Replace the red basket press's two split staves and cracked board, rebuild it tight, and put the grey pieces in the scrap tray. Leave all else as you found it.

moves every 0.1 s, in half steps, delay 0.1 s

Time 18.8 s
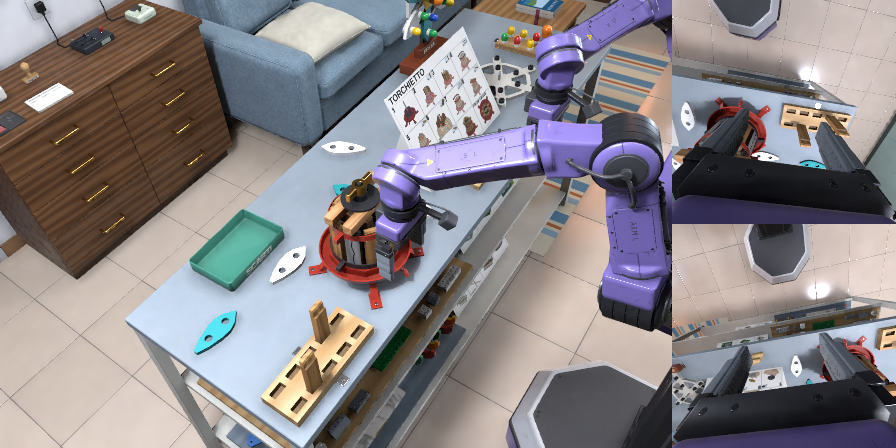C547 R581715494500600500440500420094e651662540 L503724431500600500440500420094e581647410

hold
B500500502
B500500509
B500500518
B500500528
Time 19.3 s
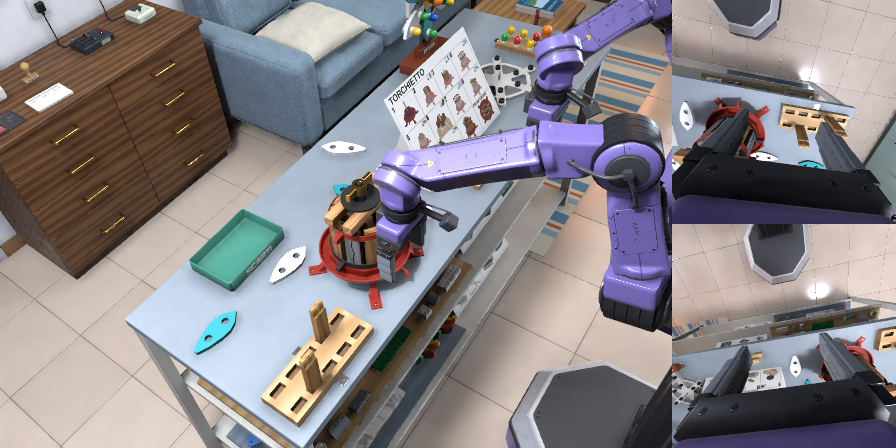C547 R580715492500600500442500419094e648662540 L503724428500600500442500419094e582647409

L500500496 B500500536
B500500545
R500500498 B500500552
R500500498 L500500498 B500500559
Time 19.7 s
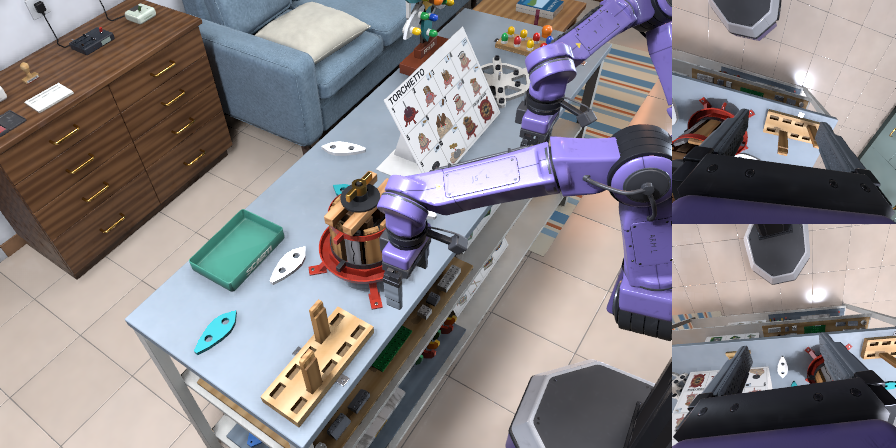C547 R573715483500600500452500412094e636662539 L506724410500600500453500412094e586646400

B500500565
L500500498 B500500572
B500500576
R500500498 L502500498 B500500580
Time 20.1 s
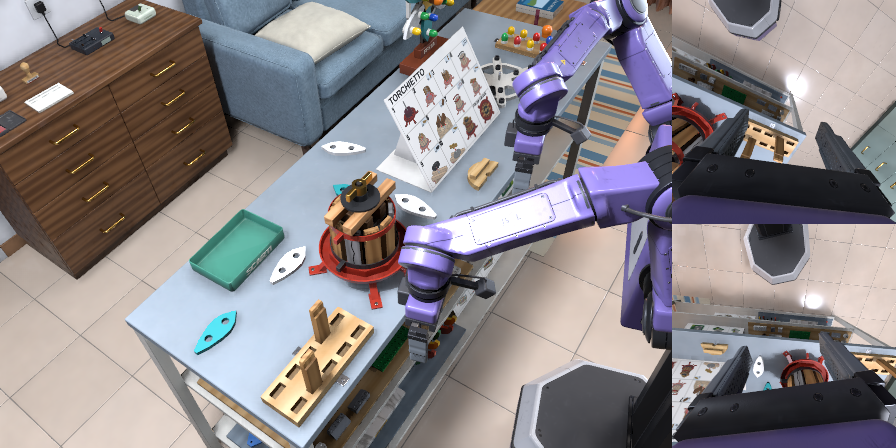C547 R565715466500600500471500404094e615662534 L514724381500600500471500404094e594646388

B500500583
B500500585
B500500586
B500500585
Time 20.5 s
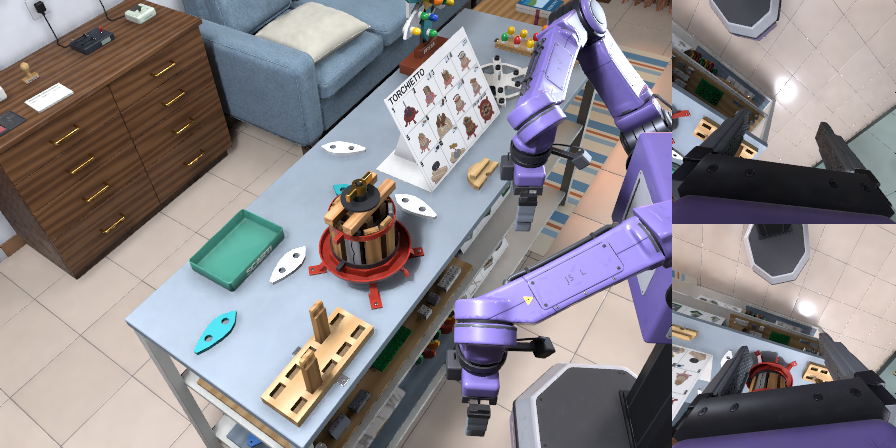C547 R560715445500600500495500400094e592662523 L531724350500600500495500400094e608646376

B500500585
B500500582
B500500580
B500500575
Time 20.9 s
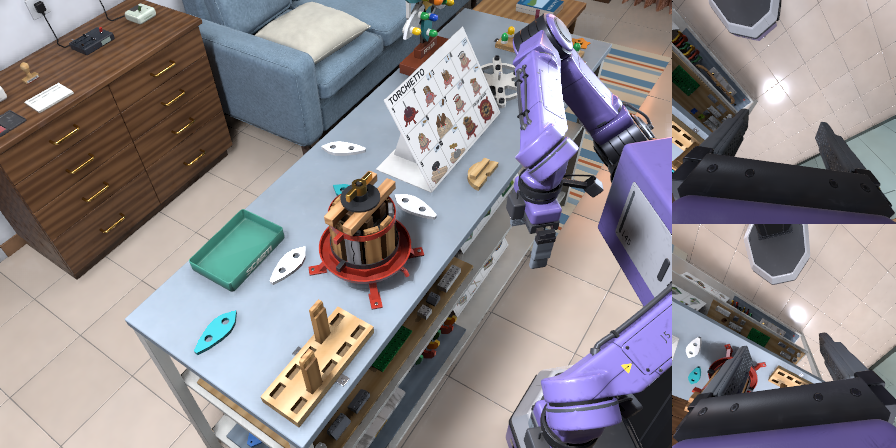C547 R561715423500600500519500402094e573662506 L555724324500600500519500402094e623646368

B500500570
B500500564
B500500558
B500500551
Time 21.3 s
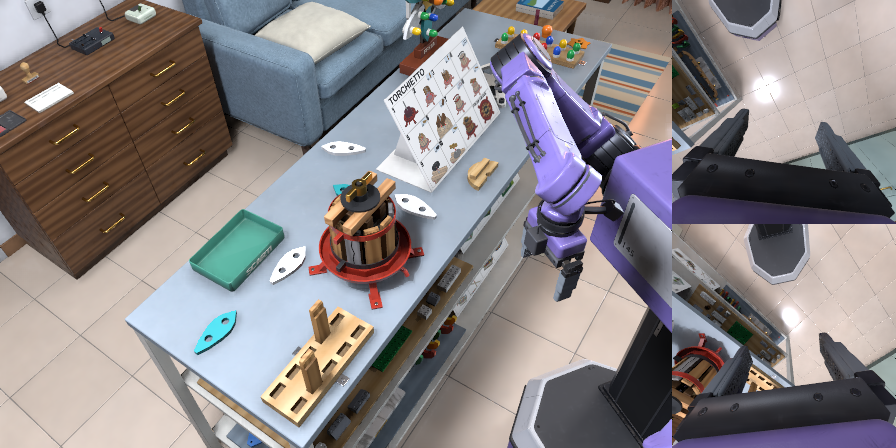C547 R565715407500600500537500407094e561662491 L579724308500600500537500407094e637646364

B500500543
B500500534
L498498502 B500500525
B500500516
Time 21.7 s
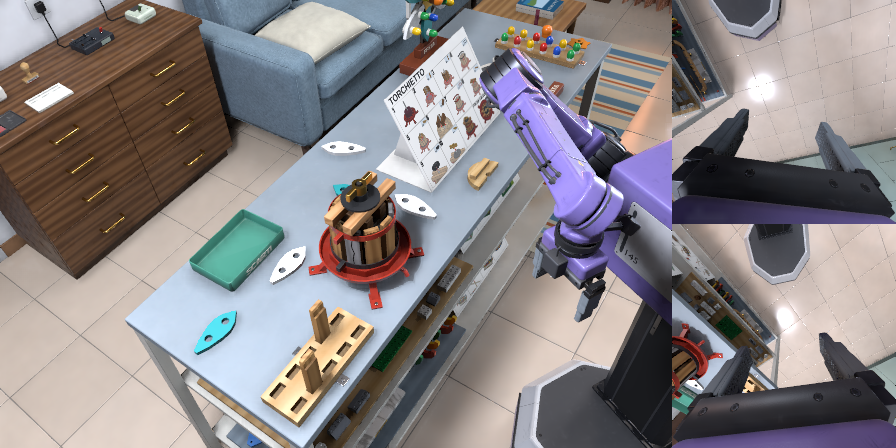C547 R569715398500600500547500412094e556662481 L592724301500600500547500412094e644646363

R498498504 L496500502
L496500502 B504500501
B512500499
B521500500
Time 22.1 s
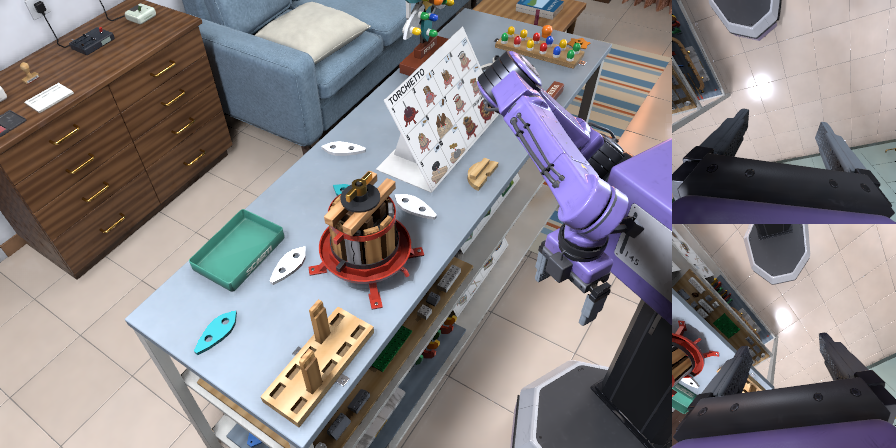C547 R568714397500600500548500412094e554662479 L593724300500600500548500412094e643646362

B530500500
B539500500
B547500499
B554500499
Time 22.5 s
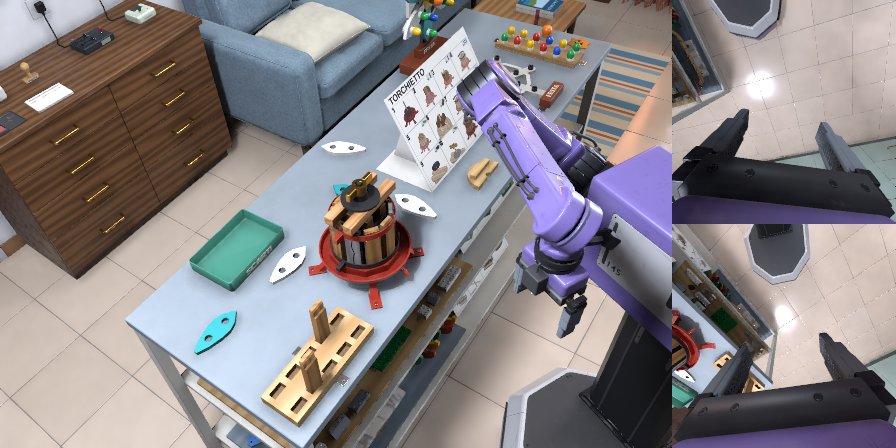C547 R557715390500600500548500412094e545662474 L581724294500600500548500412094e634646357

B560500499
B565500500
B569500500
R498502498 B571500499
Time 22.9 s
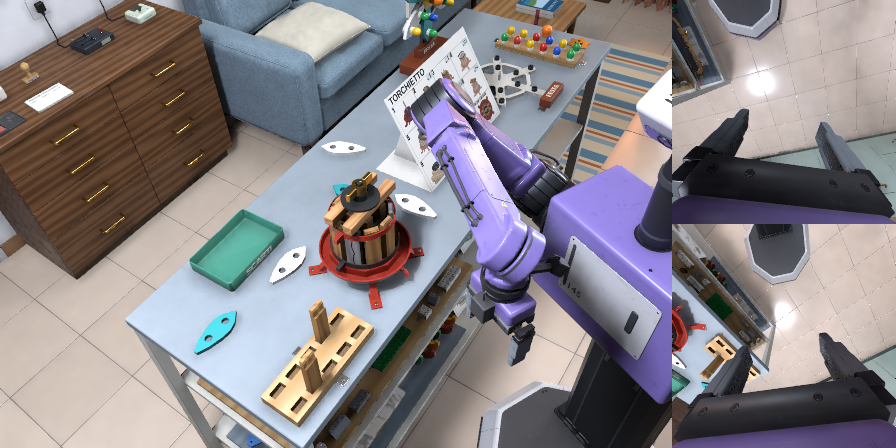C547 R534715378500600500548500412094e524662463 L558724282500600500548500412094e613646346

B572500499
B573500499
B572500500
B569500500
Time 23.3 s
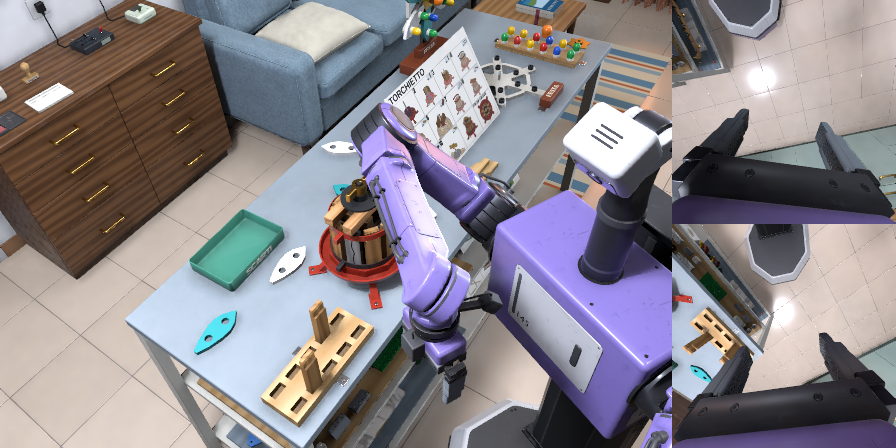C547 R504715362500600500548500412094e491662445 L528724266500600500548500412094e580647328

B565500500
B560500499
B555500499
B548500499
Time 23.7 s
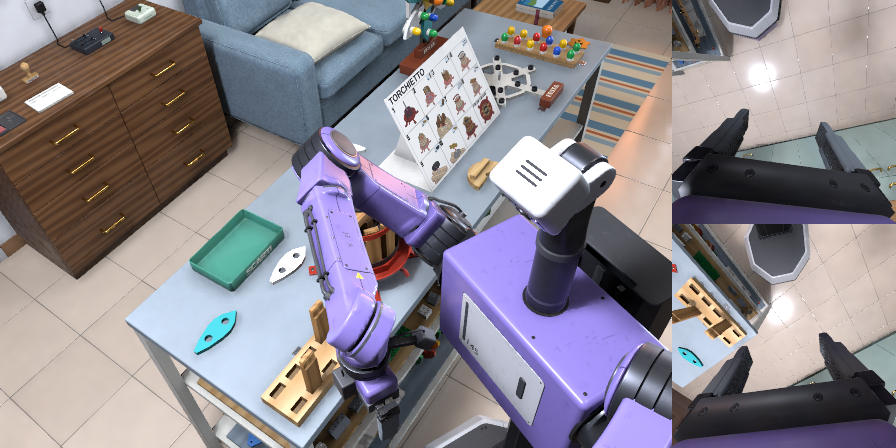C547 R484715351500600500548500412094e473662436 L508725254500600500548500412094e562647318

B540500500
B531500500
B522500500
B513500500
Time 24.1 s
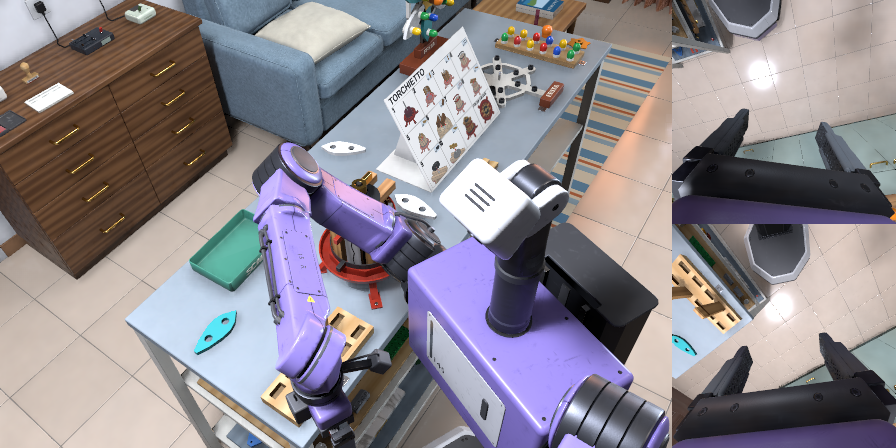C547 R469715343500600500548500412094e456662426 L493725246500600500548500412094e545647309

B505500499
B500500495
B499500488
B500500481
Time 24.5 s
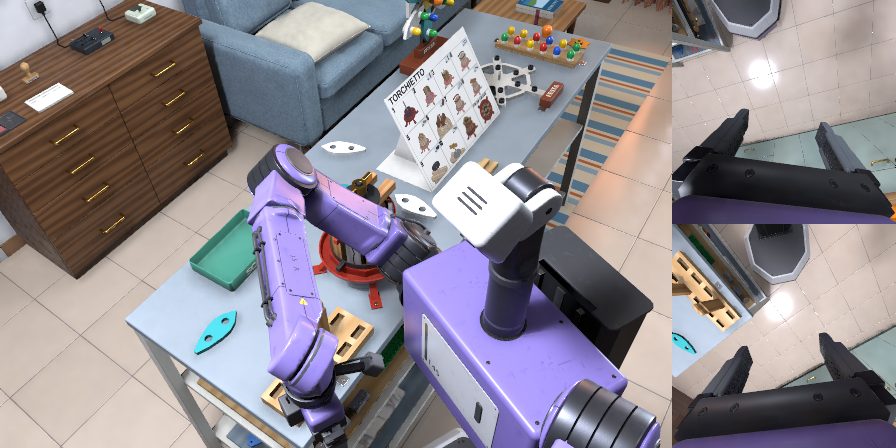C547 R468715344500600500546500411094e456662427 L491724247500600500546500411094e543647308

B500500474
B500500466
R498500502 L498500502 B500500459
B500500453
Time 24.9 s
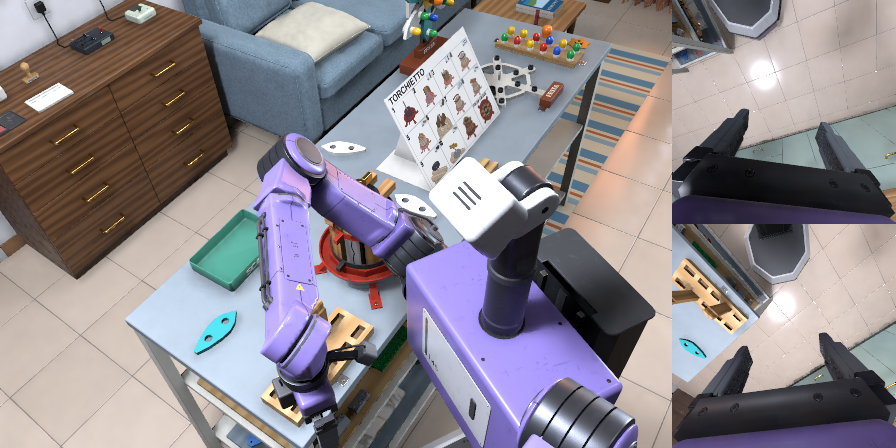C547 R464715352500600500538500407094e460662436 L478724253500600500538500407094e536647309

B500500448
L498500502 B500500442
B500500437
R500500502 B500500432
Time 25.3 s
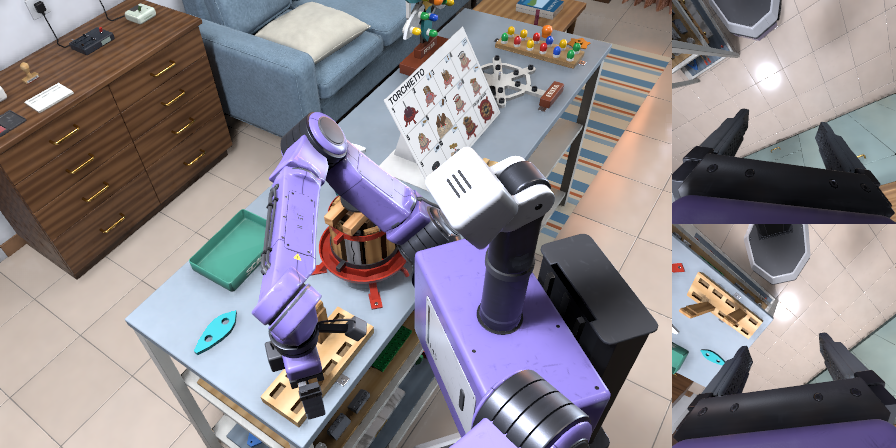C547 R461715364500600500525500403094e467662446 L461724265500600500525500403094e528647311

B500500427
L500498502 B500500423
B500500420
B500500417
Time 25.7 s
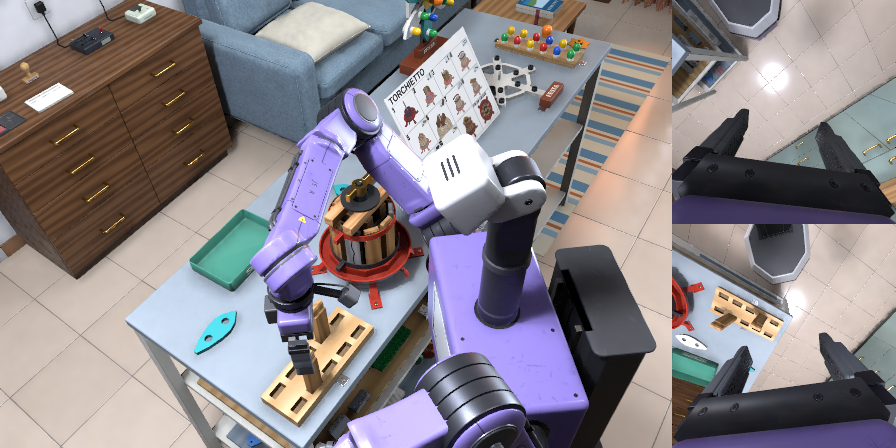C547 R460715386500600500500500400094e487662465 L435724290500600500500500400094e510647320

B500500415
B500500413
B500500412
B500500412
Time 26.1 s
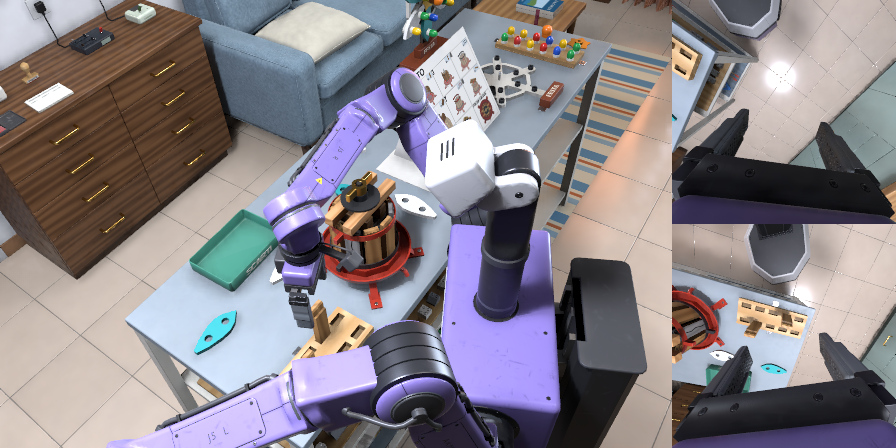C547 R463715408500600500475500403094e510662478 L415724321500600500476500403094e496647331

B500500412
B500500412
B500500413
B500500416
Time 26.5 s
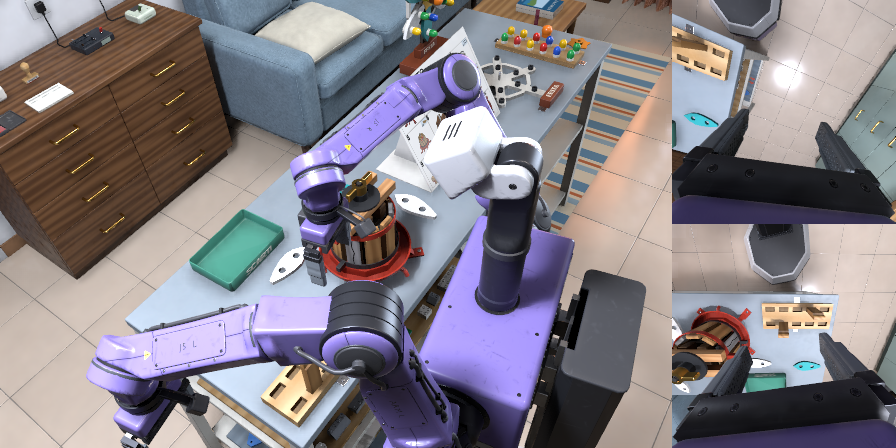C547 R473715429500600500452500412094e536662485 L404724357500600500452500412094e485647346

B500500419
B500500422
B500500425
B500500429
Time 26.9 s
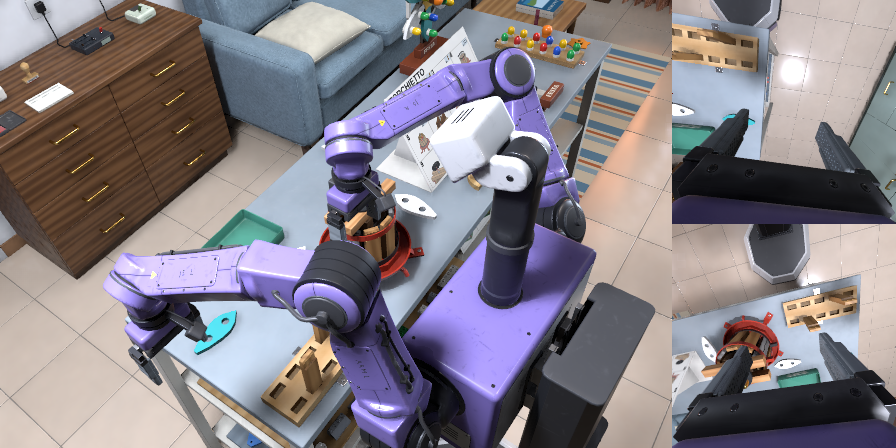C547 R486715445500600500433500426094e560662485 L403724390500600500433500426094e479647362

B500500434
B500500439
L500500498 B500500445
B500500451
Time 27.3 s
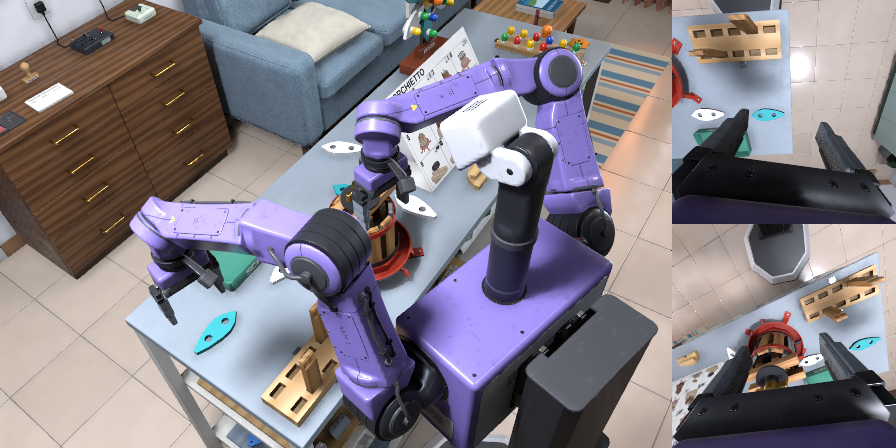C547 R498715455500600500421500439094e578662481 L407724416500600500421500439094e476647375

B500500457
B500500463
R498500498 L500500498 B500500470
B500500477
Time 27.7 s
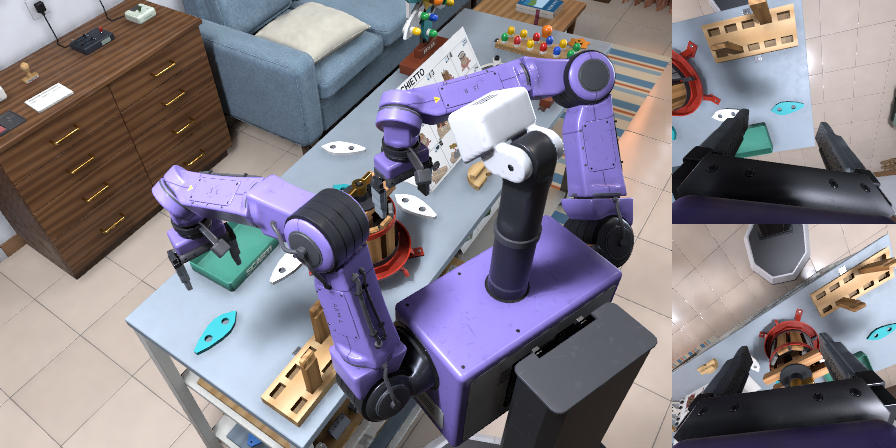C547 R507715461500600500415500448094e589662478 L411724432500600500415500448094e476647383

L498500498 B500500484
L498500496 B500500492
hold
hold
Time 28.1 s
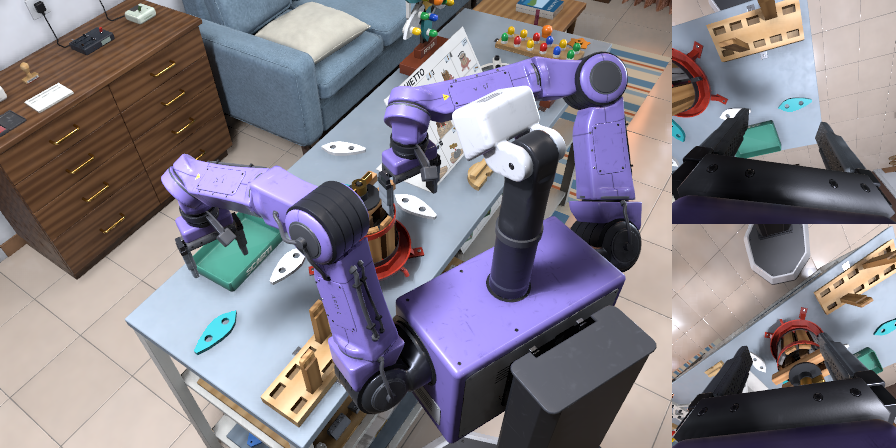C547 R509715462500600500413500451094e592662476 L413724436500600500413500451094e476647385

hold
hold
hold
L502502500
L510508501498504496500
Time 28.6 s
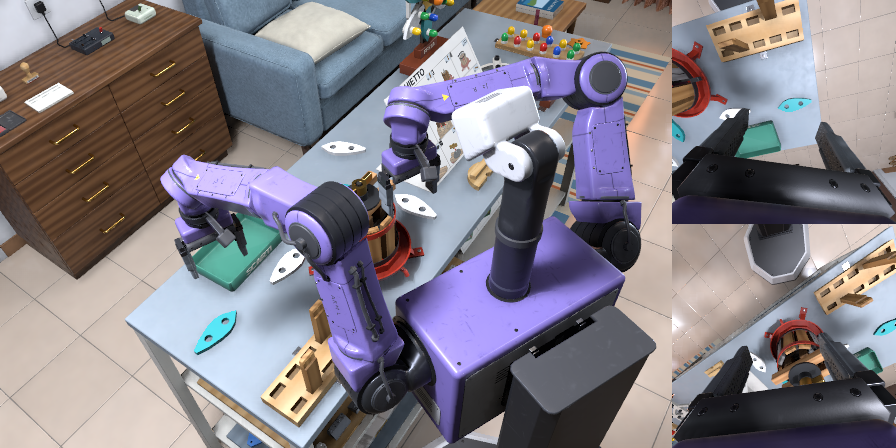C547 R509715462500600500413500451094e592662476 L413724435500600500413500450094e476646385

L526520504493514488500e480502497
L549534509489524481500e461506493
L569544512484536473500e445510488
L587548510482546465500e431514484
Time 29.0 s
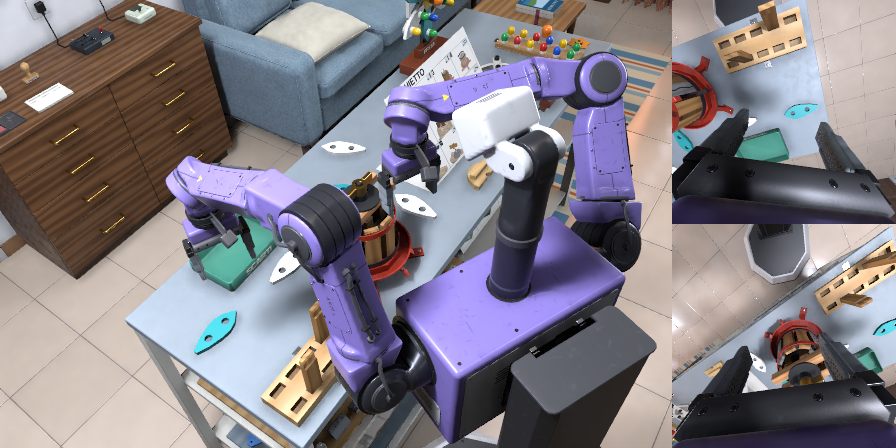C547 R509715462500600500413500451094e592662476 L418728436507600495409504458094e473647385

L601542509479558461500e417520481
L607530505481568461500e406528476
L602512503486574465500e400538470
L590494500494580468500e397546465
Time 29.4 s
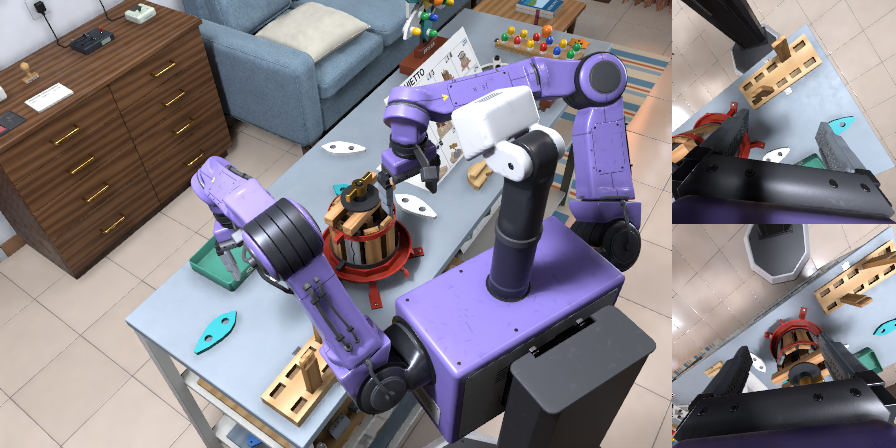C547 R509715462500600500413500451094e592662476 L437735438524594476403524495094e457651381

L572474499502580474500e395556459
L548458499511580483500e399564455
L522444501519574491500e405570450
L496434502528566500500e414574447
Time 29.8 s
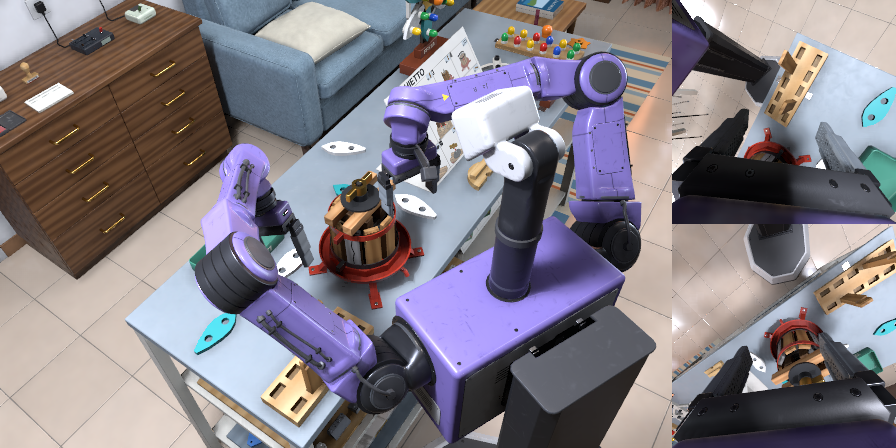C547 R509715462500600500413500451094e592663476 L447729438522592469415534540094e440661373

L476428500532554506500e424574447
L460426499535542512500e436572446
L447428493537532516500e449568449
L443436492535522516500e459562453
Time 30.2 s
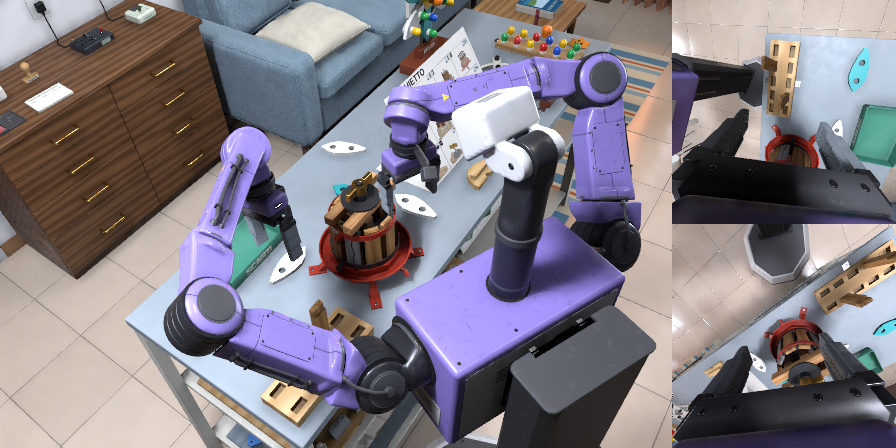C547 R509715462500600500413500451094e592662476 L441717438510598483429518568094e428673364

L445446488529514514500e469552460
L455456489523508513500e478540469
L467470490515504509500e487528479
L482482495509502507500
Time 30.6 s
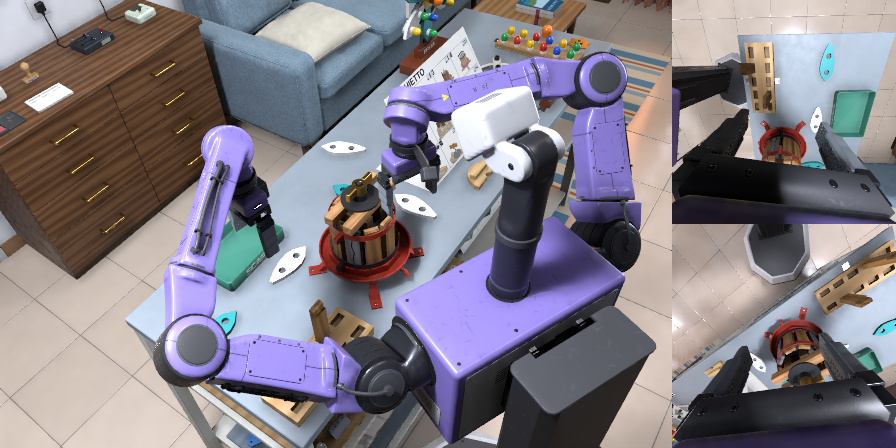C547 R509715461500600500413500451094e592662476 L433709436502600499433502574094e424681358

hold
hold
L502500500500500500500
hold
hold
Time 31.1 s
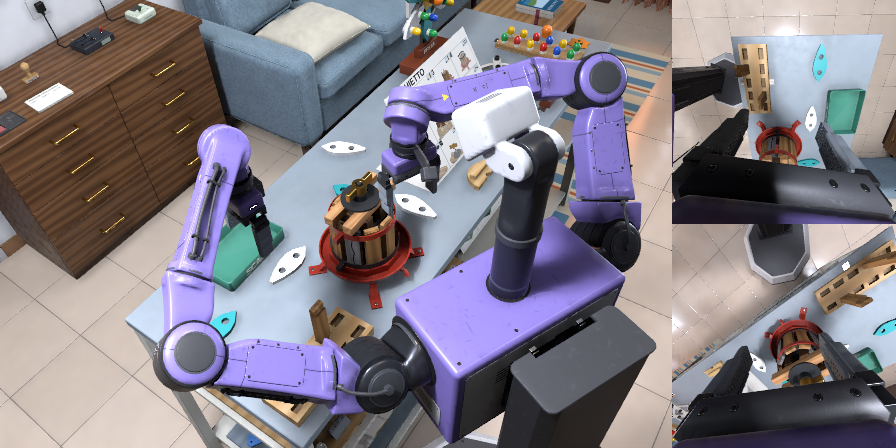C547 R509715462500600500413500451094e592662476 L432708436500600500433500574094e423682357

R499504508500542500500 L500500500
R497506518500584500500
R496508526500616500500
R496510528500626500500
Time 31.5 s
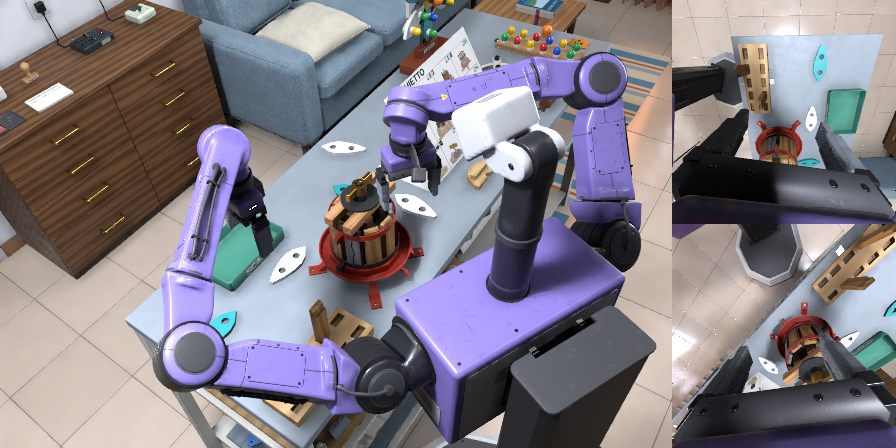C547 R508716464500600500401500486094e592662476 L432708436500600500433500574094e423682357

R496510526500628500500
R498510526500630500500e501492490
R498510526500628500500e501490488
R498508526500628500500
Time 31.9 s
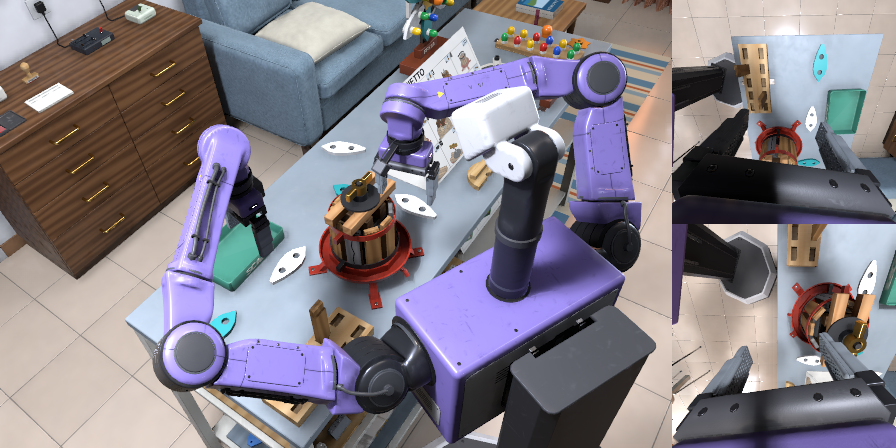C547 R508718468500600500418501557094e591661475 L432708436500600500433500574094e423682357

R496510526500628500500
R496510528502630500500
R496510528502630500500
R496510528502628500500
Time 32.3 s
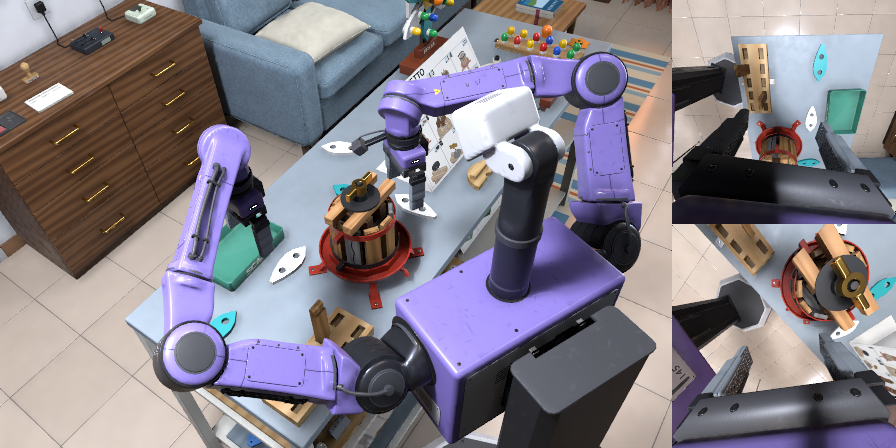C547 R507719472501600500471501596094e591660474 L432708436500600500433500574094e423682357

R496510526500628500500e495490488
R496508526500628502500
R496508526500628500500
R496510526502628500500
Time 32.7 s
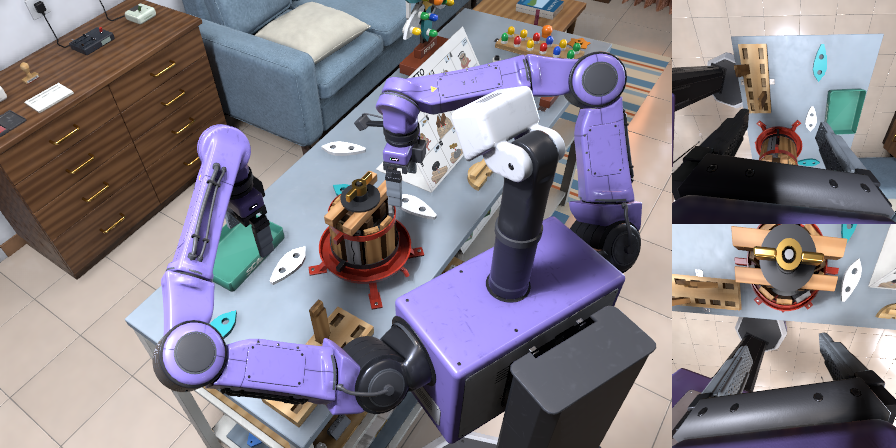C547 R506721478500600499552500585094e590659472 L432708436500600500433500574094e423682357

R496510528502628500500
R496510528500628500500e489488485
R496510528500628500500
R498508524500622500500
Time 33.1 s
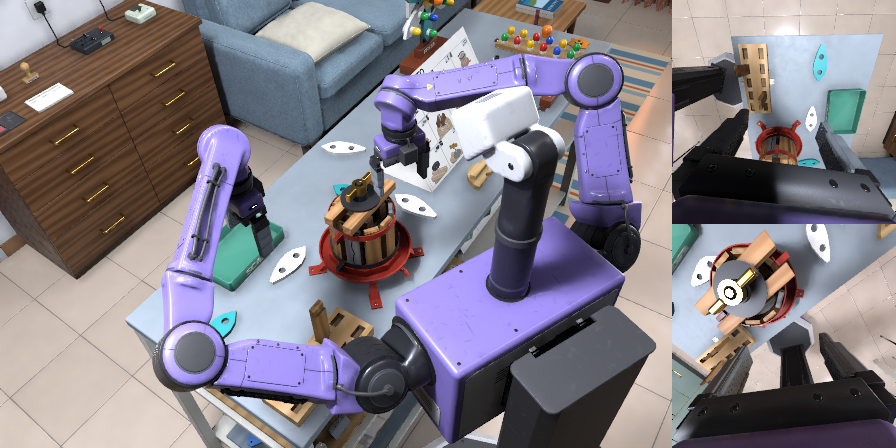C547 R506723482500600499596500526094e588657469 L432708436500600500433500574094e423682357

R497506518502588500500
hold
hold
hold
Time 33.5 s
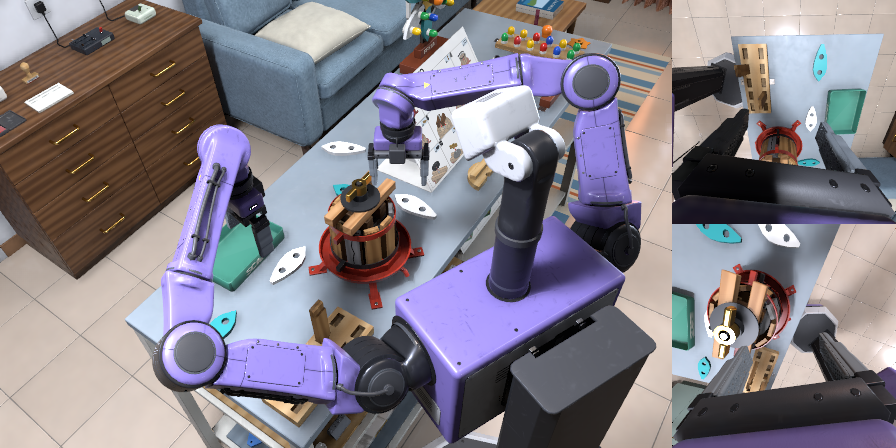C547 R505723485500600500599500488094e586656468 L432708436500600500433500574094e423682357

R502500500500500500500
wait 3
R500524500
R498548500498500502500
R500564500
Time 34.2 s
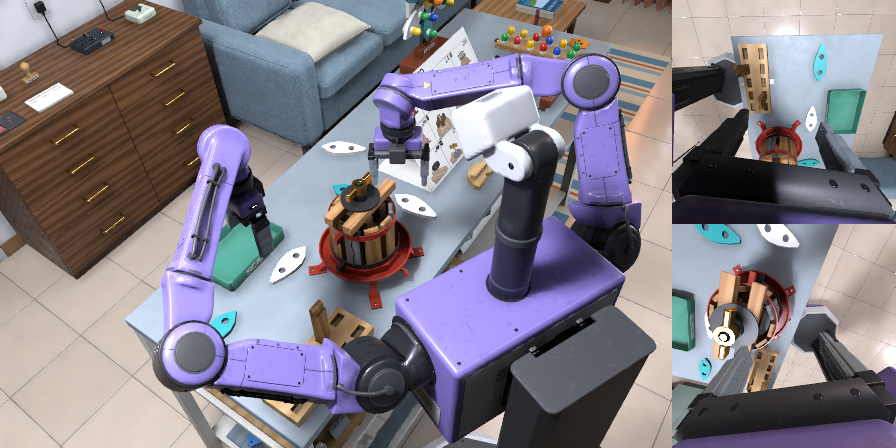C547 R505725485500600500599500488094e586657469 L432708436500600500433500574094e423682357

R501562508
R510542533
R516520561
R501504582
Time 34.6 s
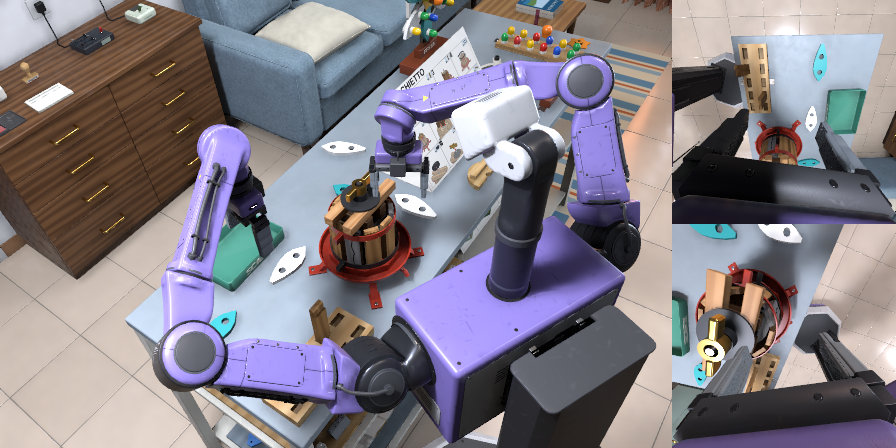C547 R506735487500600499599500488094e587660473 L432708436500600500433500574094e423682357

R476498586
R442498570
R419498545
R406500508502500500500
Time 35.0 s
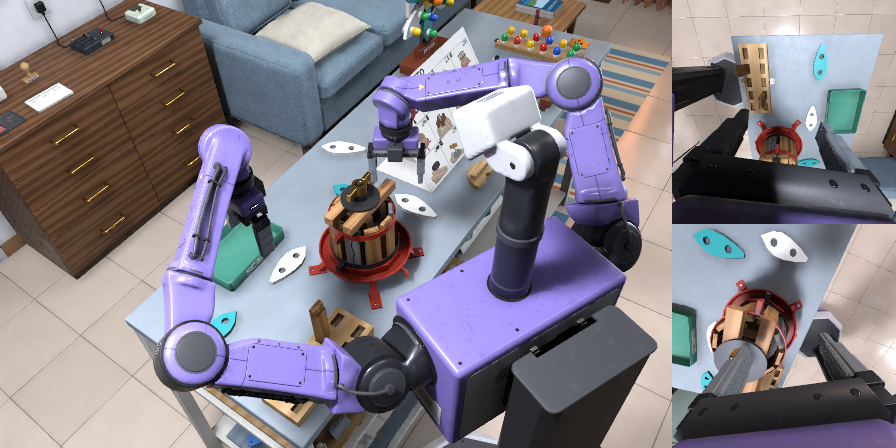C547 R503734500500600499599500488094e582663476 L432708436500600500433500574094e423682357

R408500476e416518479
R426500443
R453498419
R488496407
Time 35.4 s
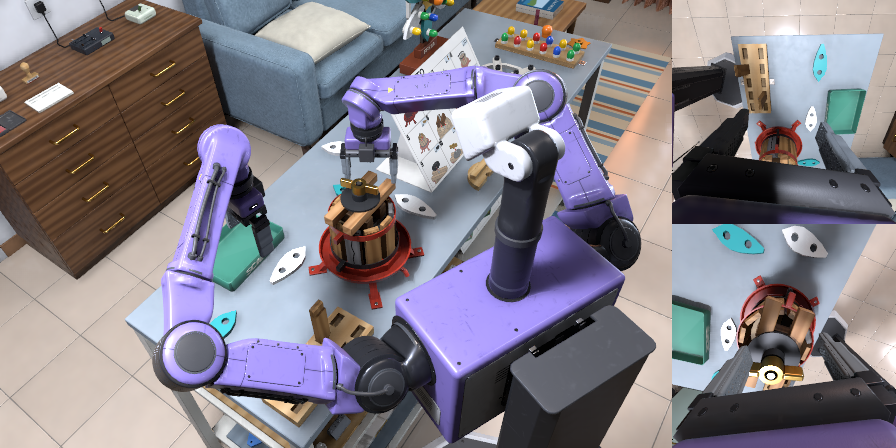C547 R488734498500600499599500488094e567667474 L432708436500600500433500574094e423682357

R522496406
R557496426
R581498449
R593498486
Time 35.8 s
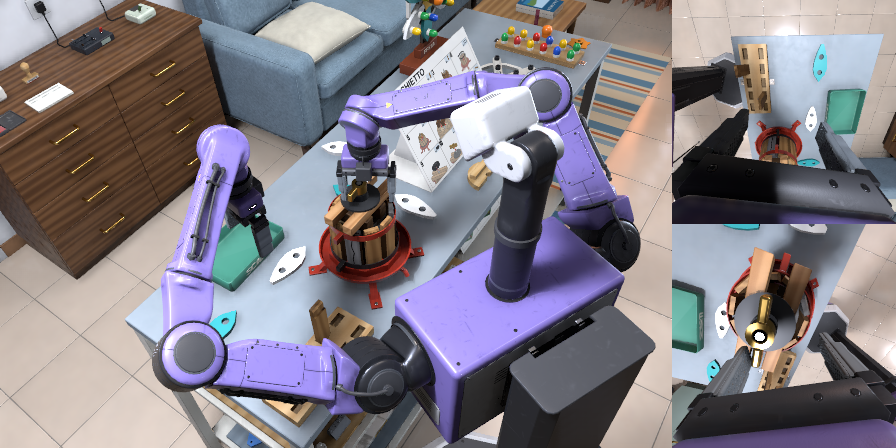C547 R491734482500600500599500488094e574660470 L432708436500600500433500574094e423682357

R594498520
R578498555 L502500502
R553498579e539504515
R518498591
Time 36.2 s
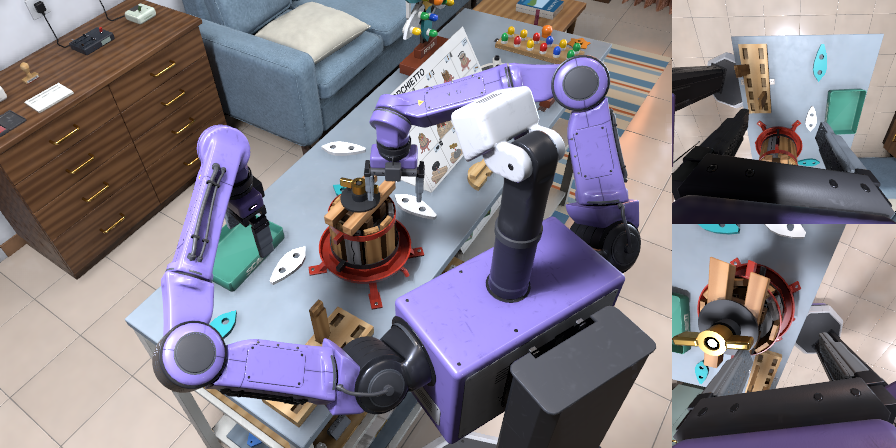C547 R505734486499600500599501488094e587659472 L432708436500600500433500574094e423682357

R484498593
R449500577
R423500553
R407500516 L498500498
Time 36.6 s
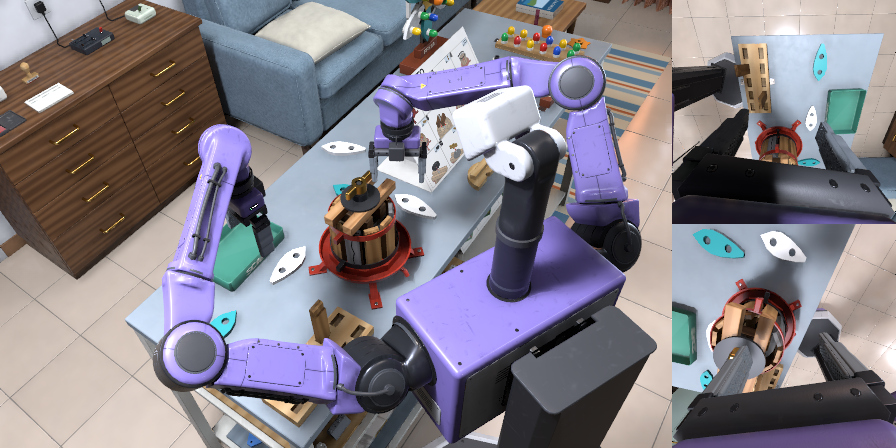C547 R502733500500600499599500488094e579663475 L432708436500600500433500574094e423682357

R405498482
R421498449
R443498424
R480498409
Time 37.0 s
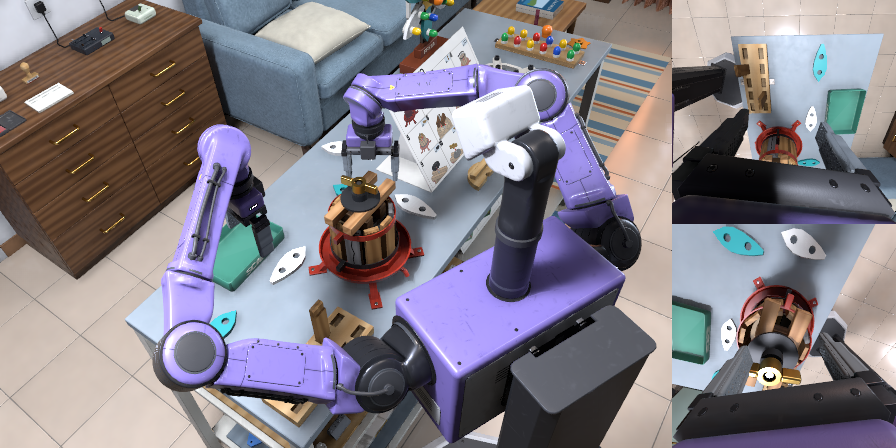C547 R488733497500600499599500488094e567666473 L432708436500600500433500574094e423682357

R514498407
R551498421e555460480
R576496443
R591496478
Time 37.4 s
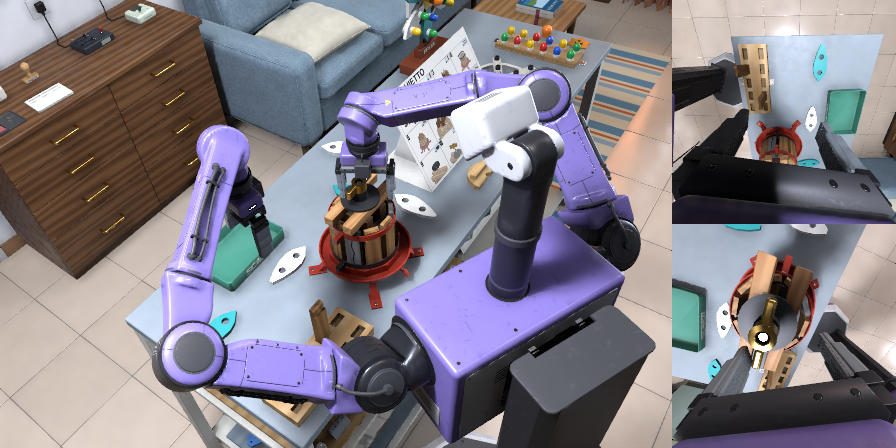C547 R490733483500600500599500488094e574660469 L432708436500600500433500574094e423682357

R593496512
R581498547 L502498502
R561498574
R526500590 L502500502
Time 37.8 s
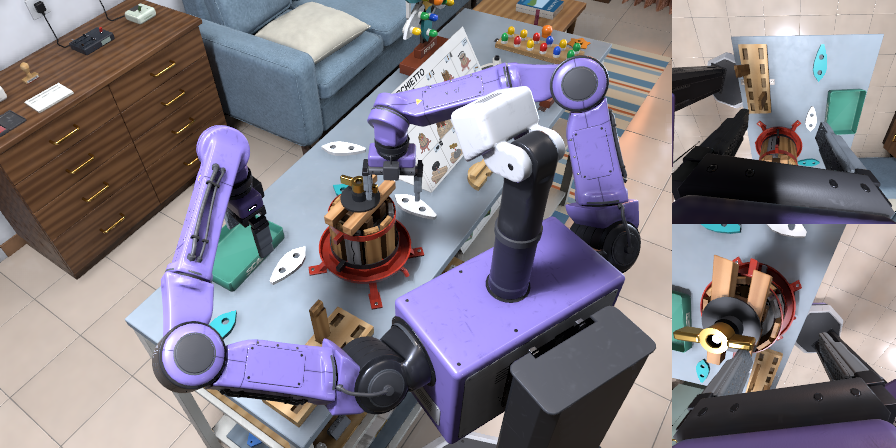C547 R503732483499600500599501488094e584658471 L432708435500600500433500574094e423682357

R492500593
R455500581
R428498561
R409498524
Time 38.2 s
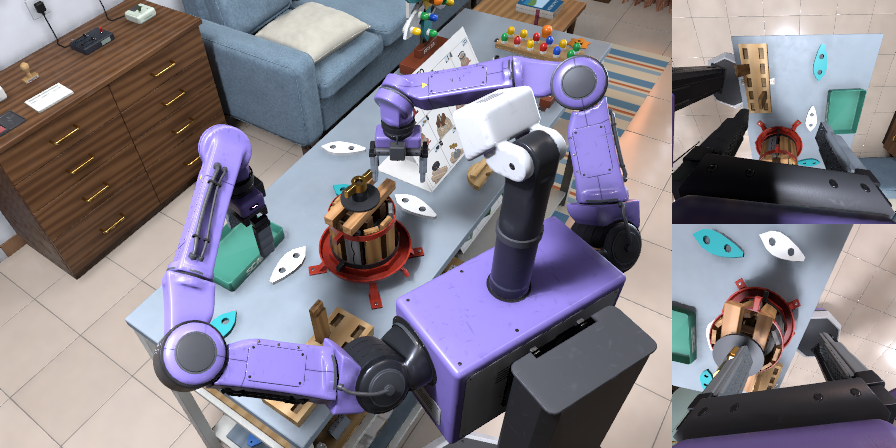C547 R503732500500600499599500488094e580663475 L432708436500600500433500574094e423682357

R405498490
R417498455
R437500430
R472498412e488480471
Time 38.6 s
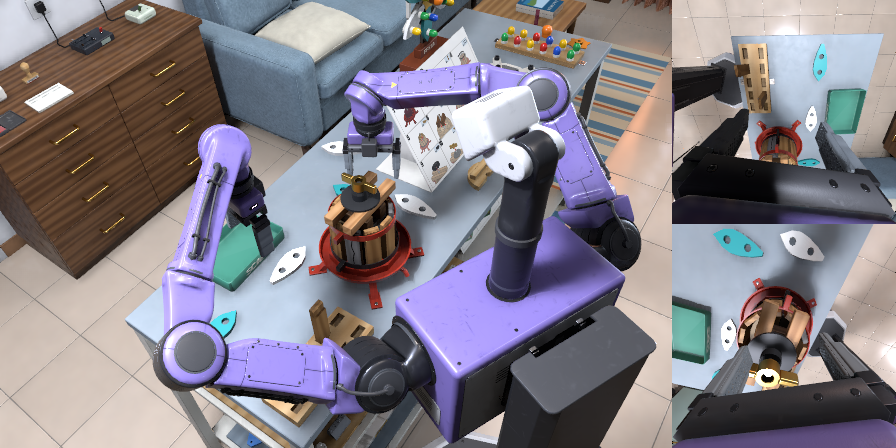C547 R488732498500600499599500488094e567666473 L432708436500600500433500574094e423682357

R506498405
R543496415
R570496435
R588498470
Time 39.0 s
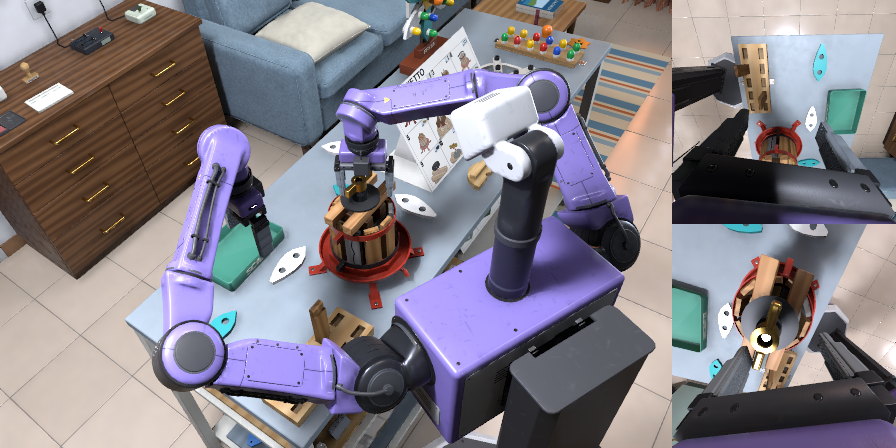C547 R489732483500600500599500488094e573660469 L432708436500600500433500574094e423682357

R594498504
R585498541
R567498568
R536498588
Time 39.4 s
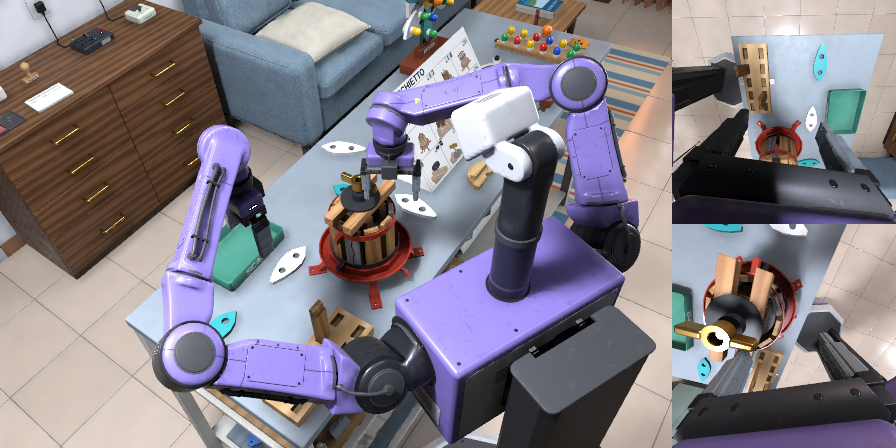C547 R504731484499600500599501488094e587659471 L432708436500600500433500574094e423682357

R500498594
R464500587
R434500566e420526509
R414500534
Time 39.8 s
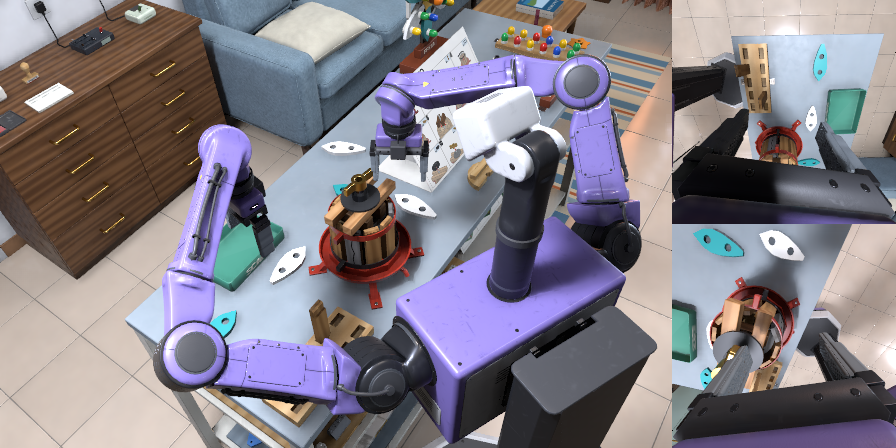C547 R504731499500600499599500488094e581663475 L432708436500600500433500574094e423682357

R404498498
R413498462 L498500498
R430498434
R464498414
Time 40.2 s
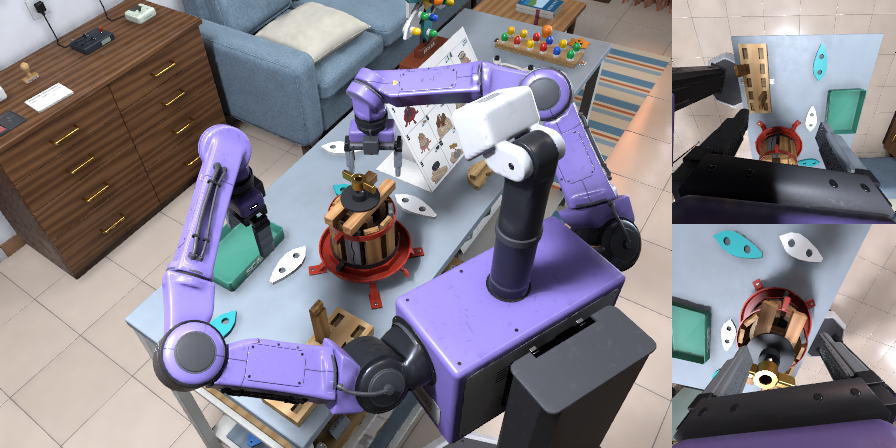C547 R490731500500600499599500488094e569666474 L432708436500600500433500574094e423682357

R498498406
R536498413
R556498434
R533500482e530484494
